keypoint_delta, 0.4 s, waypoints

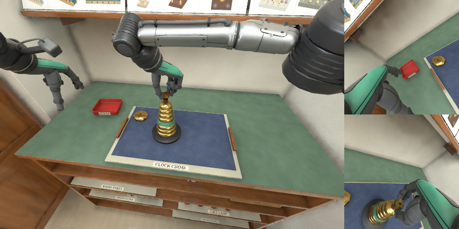R -20 263 392, 0 100 0, 72 0 70, 23, tips 15 28 124, 24 66 125, 6 65 124, -10 40 66, -21 39 59. L -323 249 359, -1 100 0, 5 0 -100, 96, tips 15 12 123, 24 -105 124, 6 -106 125, -10 -40 66, -21 -39 60. Base. Camera 483, 0 68 74, 100 -1 0

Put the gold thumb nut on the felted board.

R500499501521501506478501493t502518495i499490497m500493497r500500496l501501495 L500500500t500500500i500500500m500500500r500500501l500500500 B500500500
